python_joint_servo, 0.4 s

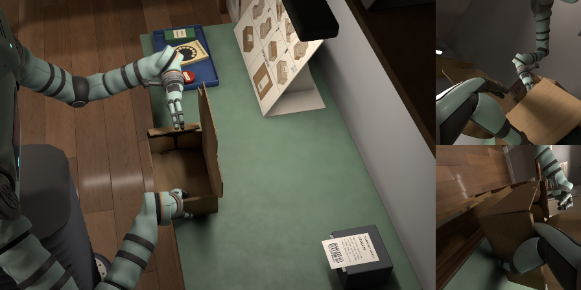R joints 36 45 -35 116 70 -69 -22, 483 -112 816, 49 -5 -87, 6 100 -2, 5, tips 11 31 103, 17 49 104, 3 49 104. L joints 34 22 4 88 132 -106 -33, 492 131 890, 2 -67 -75, -2 75 -67, 81, tips 12 14 102, 18 -88 105, 3 -88 105. Torso joints 207. Base. Camera 399 -1007 2095, 12 65 -75, 98 -19 -1
right.servo_j([0.621, 0.781, -0.618, 2.030, 1.219, -1.203, -0.388])
right.gripper.move(0.005)
right.move_thumb(0.011, 0.031, 0.103)
right.move_index(0.017, 0.049, 0.104)
right.move_middle(0.003, 0.049, 0.104)
left.servo_j([0.587, 0.388, 0.067, 1.540, 2.308, -1.855, -0.580])
left.gripper.move(0.081)
left.move_thumb(0.012, 0.014, 0.102)
left.move_index(0.018, -0.088, 0.105)
left.move_middle(0.003, -0.088, 0.105)
torso.move(0.207)
base.move(0.000, 0.000, 0.000)

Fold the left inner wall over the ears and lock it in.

right.servo_j([0.620, 0.779, -0.619, 2.024, 1.217, -1.198, -0.396])
right.gripper.move(0.000)
right.move_thumb(0.014, 0.043, 0.099)
right.move_index(0.018, 0.046, 0.104)
right.move_middle(0.003, 0.046, 0.102)
left.servo_j([0.624, 0.332, 0.012, 1.601, 2.152, -1.817, -0.504])
left.move_thumb(0.014, 0.005, 0.105)
torso.move(0.205)
